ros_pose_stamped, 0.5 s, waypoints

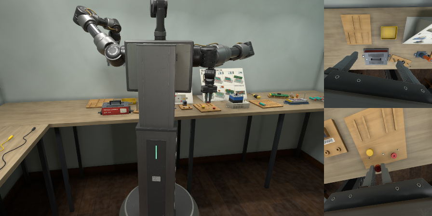R 391 -335 881, 0 0 -100, 25 -97 0, 18. L 456 378 1138, 0 0 -100, 0 -100 0, 110. Base. Camera -1122 -106 1356, 94 8 -34, 8 -100 0
right_pose: {position: {x: 0.3907, y: -0.3347, z: 0.8807}, orientation: {x: -0.992, y: -0.124, z: -0.001, w: 0.000}}
right_gripper: {position: 0.0177}
left_pose: {position: {x: 0.4556, y: 0.3781, z: 1.1379}, orientation: {x: 1.000, y: 0.000, z: 0.000, w: 0.000}}
left_gripper: {position: 0.1100}
base: {forward: 0.0000, left: 0.0000, turn_left: 0.000}

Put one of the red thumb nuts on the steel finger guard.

right_pose: {position: {x: 0.4193, y: -0.4140, z: 0.9644}, orientation: {x: -0.968, y: -0.252, z: 0.000, w: 0.001}}
right_gripper: {position: 0.0000}
left_pose: {position: {x: 0.4555, y: 0.3781, z: 1.1384}, orientation: {x: 1.000, y: 0.000, z: 0.000, w: 0.000}}
